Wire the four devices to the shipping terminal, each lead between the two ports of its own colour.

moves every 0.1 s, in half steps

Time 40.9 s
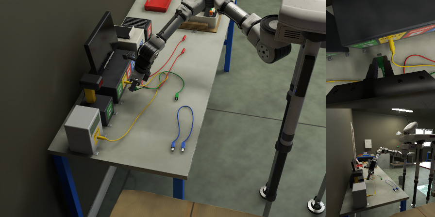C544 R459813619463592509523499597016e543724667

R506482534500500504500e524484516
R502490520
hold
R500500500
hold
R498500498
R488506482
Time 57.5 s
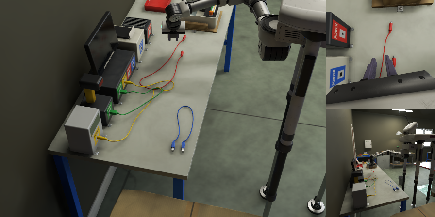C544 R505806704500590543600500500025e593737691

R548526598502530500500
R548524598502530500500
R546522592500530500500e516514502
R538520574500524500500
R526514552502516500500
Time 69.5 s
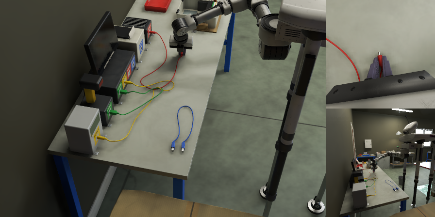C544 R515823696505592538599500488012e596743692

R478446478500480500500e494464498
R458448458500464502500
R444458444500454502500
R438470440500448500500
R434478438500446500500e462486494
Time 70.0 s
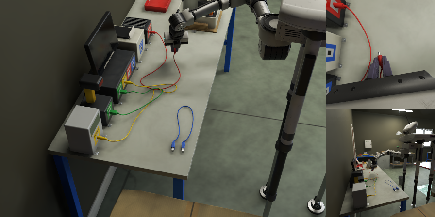C544 R504811686492592538598500520012e591736691

R436482436500446500500e462486494
R438488434500446500500e460494492
R438494434500446502500e460502492
R436502434500446502500e460506492
R436508434500446500500e456510490
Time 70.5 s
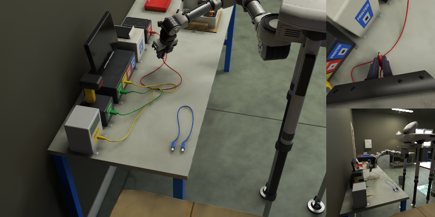C544 R487808669475592529576500565012e581735689

R438516434500446500500e456516490
R438520434500446500500e456516488
R440522434500446502500e454520486
R444524438500450502500e456520484
R456520450498460500500
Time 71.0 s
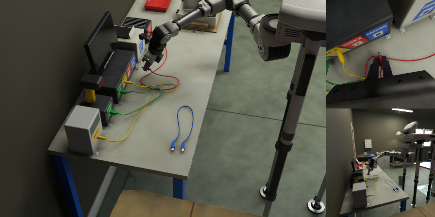C544 R470814651464592514536500593012e568740686

R468512464498470500500
R484504482500484500500
R496502494
hold
hold
R492504494
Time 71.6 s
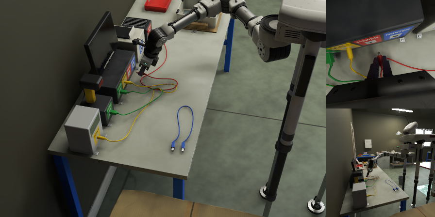C544 R466816646463592509523500597012e564742684

R482500488498500498500
R476496486498500496500
R476494488500500496500
R478496494
R478498502
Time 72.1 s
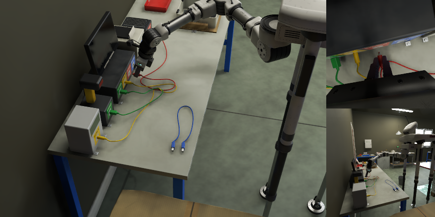C544 R460815644465593508523500597012e558742681

R476500506
R474500508
R472500506
R470504506e480502488
R484504502e494498496
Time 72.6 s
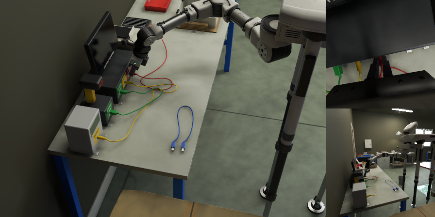C544 R456815645467594508523500597012e554743679

R494504500e504496502
R500504500
R504504498
R504504498
hold
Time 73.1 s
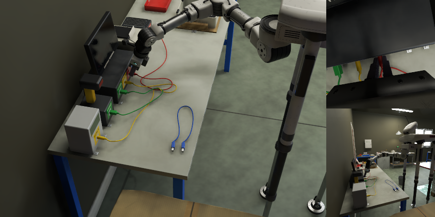C544 R456815645465593508523500597012e555742679

hold
R500500500500500500500
hold
hold
hold
R500500500500500500510
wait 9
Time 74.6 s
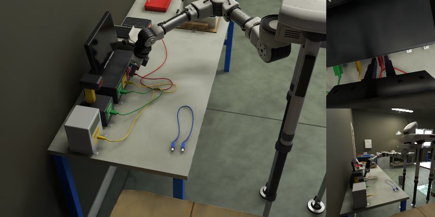C544 R456815645464593508523500597022e555742679

R500496500
R500496500498500498500
hold
R500500498
hold
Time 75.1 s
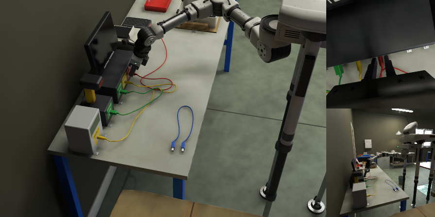C544 R456814645465593508523501597022e555742679

R500498500
R506488500
R516468496
R526452476498492502500
R534446444494476502500e522474510
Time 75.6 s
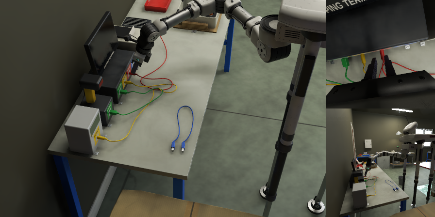C544 R460807641464593505519502598022e558740681

R540454418490464502500e522480510
R540466400488454502500e512498506
R540476390486450500500e502510502
R540478388486450500500e494516498
R540480388486450498500e486516494
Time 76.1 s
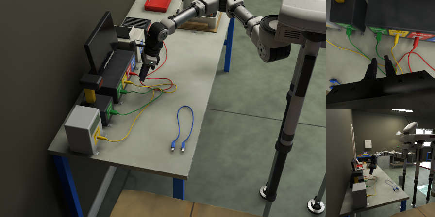C544 R470798614467592480476513596022e560739682

R542482388486448496500e478522490
R544490386486448496500e468528484
R546498388486450494500e462530478
R546506388486450492500e454532472
R546516390488450492500e448540462
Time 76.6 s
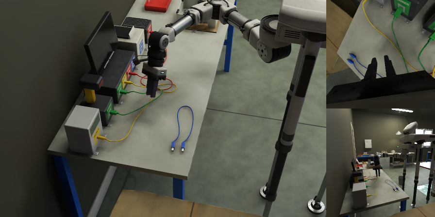C544 R482798584487589457437526573022e552745677

R544522394488450492500e444542456
R546530396490450490500e442540450
R546538398492452490500e440542442
R546538400492452490500e440540434
R546538402492454488500e440542424
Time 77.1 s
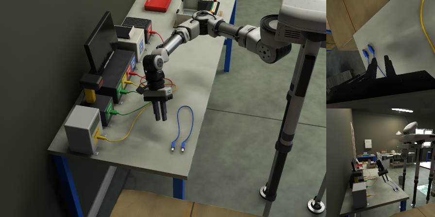C544 R494806557517585450414538535022e536756663

R546538404494454488500e442536418
R540534416496460490500
R530526436498468492500
R518516462498480494500
R508506484
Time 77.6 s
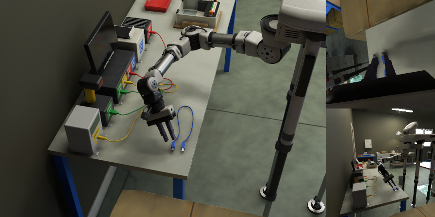C544 R502813540538581456411545508022e524764644

hold
hold
R498500500
R498508502500498500500
R498522506502496500500
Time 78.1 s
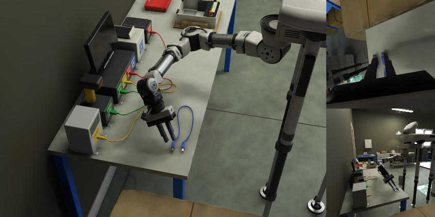C544 R502814540538582456411545508022e524764644

R498532508502496500500
R498536506500496500500e500510496
R498532504
R498520502
R502512502
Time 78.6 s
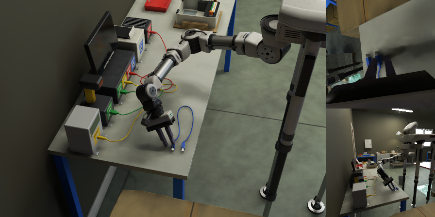C544 R502821541539582457411546506022e525767643

R504504500
R508504500
R512506500
R512506500
R512508500
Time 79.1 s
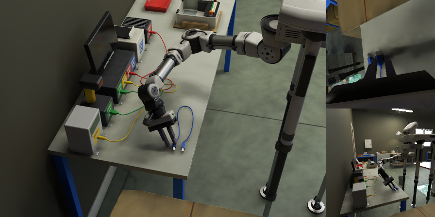C544 R504821541539581457411546506022e525768644

R510508500502498502497
R506508500
R502506500
hold
R498508502500500508497
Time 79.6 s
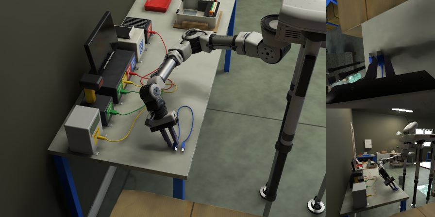C544 R506821541539582458411545505018e525768644

R500510502502502520500
R500514502504502530500
R502510500504500534497
R504508500502500534500e504474516
R504512500502500532496
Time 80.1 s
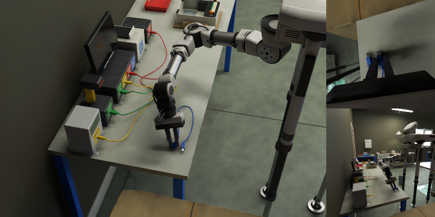C544 R506823541515590459402520507017e527764649

R504514500504500532508
R506516500504500532500
R506514500504500522500
R506514500502498508500
R502508500
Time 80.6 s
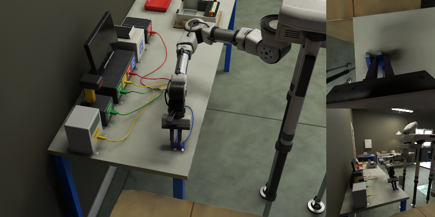C544 R507824541497592460400499506017e528760652

hold
hold
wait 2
R502484502502502500490
R500458510502506500500e502472512
R494442540500518500500e520462536
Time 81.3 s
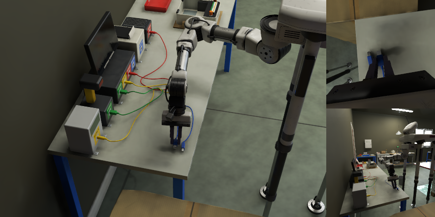C544 R507818543496592461400499510017e528758653

R488446576500532498500e546466568
R484456598500544498500e564472582
R482466608500548500500e574478580
R482470610500548500500e580478576
R482470612500548500500e580474564
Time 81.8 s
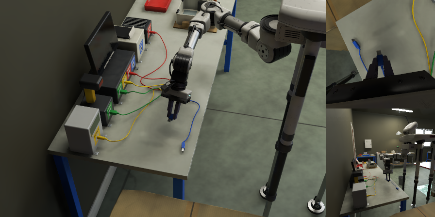C544 R503808570480592465413500549016e545750672

R480472612502548500500
R478478612502548498500
R472484612500548498500
R468492612500548500500e572488538
R464500612500546500500
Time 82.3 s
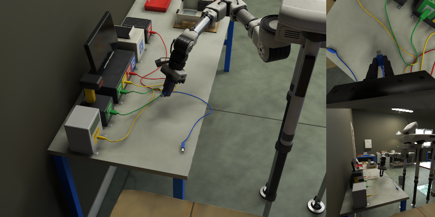C544 R496803600468592477442500582016e566746685

R462506610502544500500
R458514608502544500500
R454518608500544500500e532508510
R452522606500542500500e524506508
R452524604500542500500e514506504
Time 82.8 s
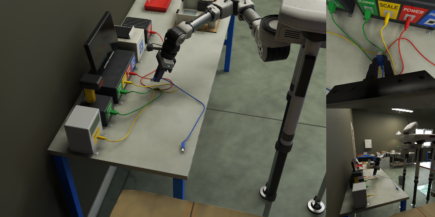C544 R484808628462592491478500598016e576748689

R452524604500542500500
R452524604502540500500
R454526602502540500500
R456524598500540500500e488508496
R464518580500532500500
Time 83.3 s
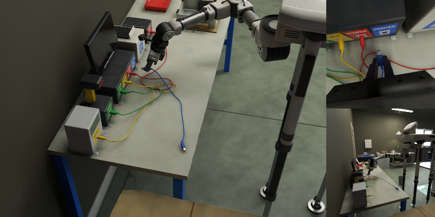C544 R472814655462592506516500599016e576751688

R474512558502522500500
R486506530502512500500
R496502508500504500500
hold
hold
hold
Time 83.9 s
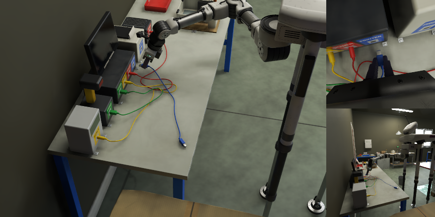C544 R469815661462592509523500597016e575752688

hold
R484498496502500504500
R470494492502500508500
R468496494502500508500
R474498502
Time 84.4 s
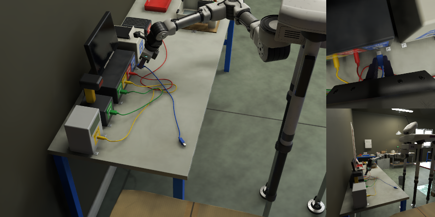C544 R464815660459590510523500597016e572753687

R478500504
R480500506
R480500504
R476502504e480496492
R474502504
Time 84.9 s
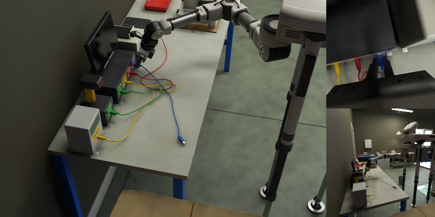C544 R460814661460591510523500597016e568753685

R470502506
R482502504
R490502502
R496502500
R502502498
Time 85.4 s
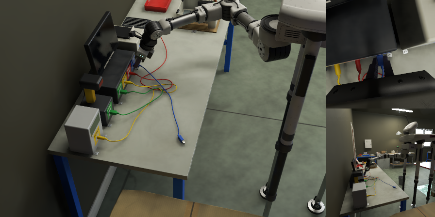C544 R459815661459591510523500597016e567753685

hold
hold
R502502498
R504502498
hold
hold
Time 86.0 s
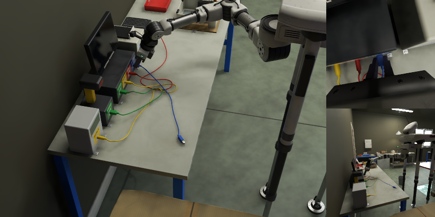C544 R459815661458590510523500597016e568753685

R500500500500500500500
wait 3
R500500500500500500510
R500500500500500500506
hold
hold
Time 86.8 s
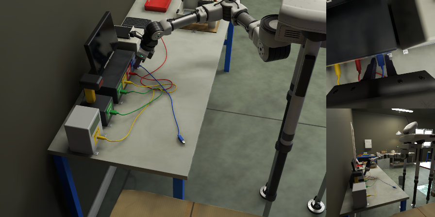C544 R459815661458590510523500597022e568753685

hold
hold
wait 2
R512480496498500498500
R526460490500496498500
R536448468502484500500
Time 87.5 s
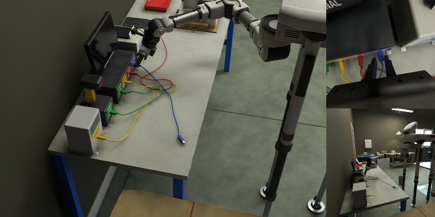C544 R463809659458590509520499598022e570751686

R542450444506470500500e524466510
R542462424510456498500e514466506
R540474414512448498500e510478506
R540480410510446500500e506484502
R540482410510446502500e506482502
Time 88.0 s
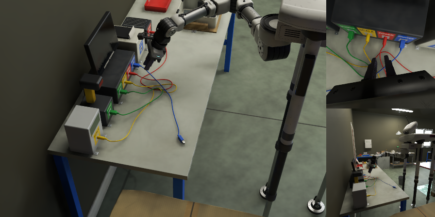C544 R474800638457590499478490597022e574744688

R542482408510444502500e498482498
R542482406510444504500e496488498
R540482408510444506500e494486498
R540488408510446506500
R540494408508446506500
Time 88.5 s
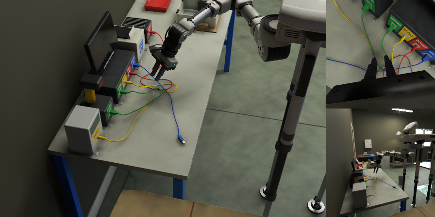C544 R485796613456589486434480572022e573740687

R540498408508446508500
R542506408506446508500e478500492
R544514408506444508500
R542522408506444510500
R542526408504446512500
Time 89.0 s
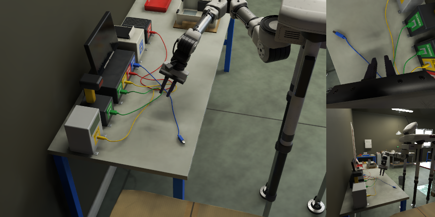C544 R496800589461587470410469530022e566742685

R544530408502446510500e460522482
R544532408502446510500e454516478
R544534408500446512500
R544534408500446512500
R546532410498446510500
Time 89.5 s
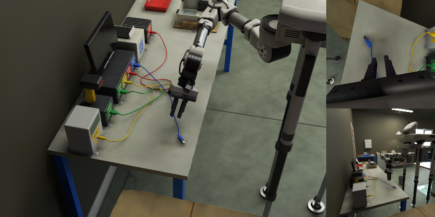C544 R508808564472584453410460483022e553748678

R544530414498448510500
R534524430496458508500
R526516450498470506500e468508474
R514508476498484504500e484498486
Re496496496
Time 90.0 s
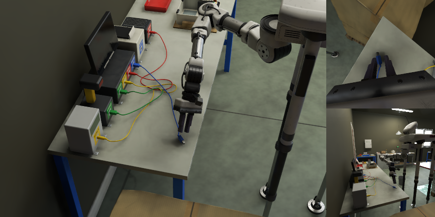C544 R515813551482581444421454459022e543751670

R500500500
hold
R500502500
R498514500500498498500
R498528500
R498534500500498500500
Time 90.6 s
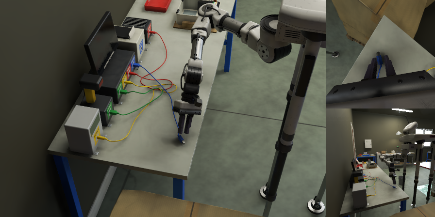C544 R515816551483581444421455458022e543753670

R500534502502498500500
R500526502
R500516500500500500500
R498508498
R496506498
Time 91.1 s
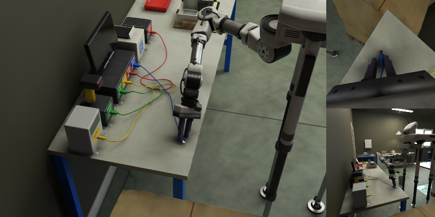C544 R515821551483581444422454458022e543756670

R492506496
R490506494
R490506494
R492506496502500498497
R496504496500500498496
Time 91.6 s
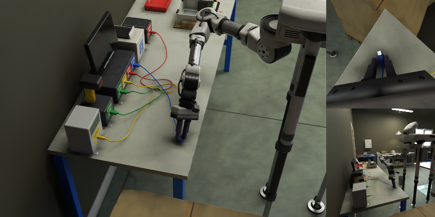C544 R512821549483581444422455458022e542757668

R496502498
R498502498500500500497
R498502498502500498500
R498504498506500488500
R496506498512500478500
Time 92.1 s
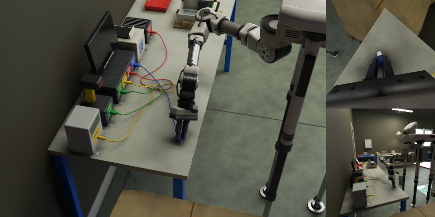C544 R512822549486583446420459457017e540755667

R496506496514500474500
R496506496514500472500
R496508496516500472500
R494508496516500472500e466488460
R494510496516500472500e468492460
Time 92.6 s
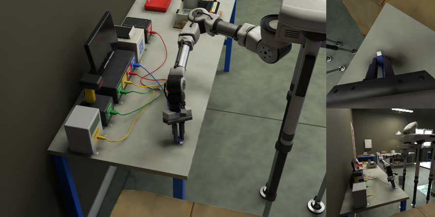C544 R511823549509590458413486453017e531751657

R494510496514500474500e472498462
R496506496508500484500e484500478
hold
hold
hold
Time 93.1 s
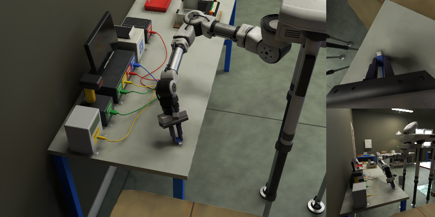C544 R510824548520591464412500452017e527750652

R500480502500502500492
R498456510500506500492
R490446540500518500492
R480450574500534500500e552460566
R474462598500544500500
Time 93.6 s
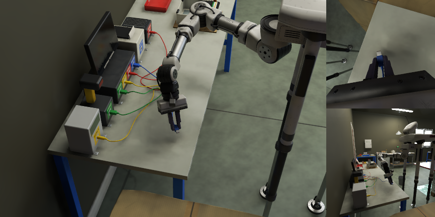C544 R507813559513591461405500469016e533744660

R474472606500548500500
R474476608502550500500e584474572
R472476608502550500500e584468562
R472478608500548500500e586472556
R474478610500548500500e586476548
